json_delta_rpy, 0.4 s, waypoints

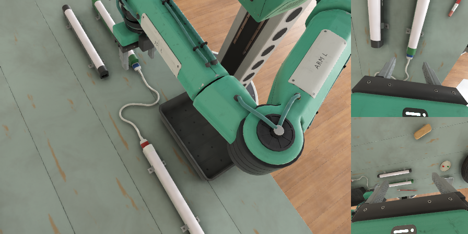R 644 -216 1137, 0 0 -100, 0 -100 0, 110. L 465 51 874, -1 6 -100, -100 -3 1, 68. Camera 703 431 1464, -36 -29 -89, -84 52 17

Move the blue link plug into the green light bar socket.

{"right": {"position": {"x": 0.3, "y": 0.8, "z": -0.1}}, "left": {"position": {"x": -0.2, "y": 16.7, "z": 64.7}, "rotation": {"roll": -0.2, "pitch": -0.1, "yaw": 0.0}}}
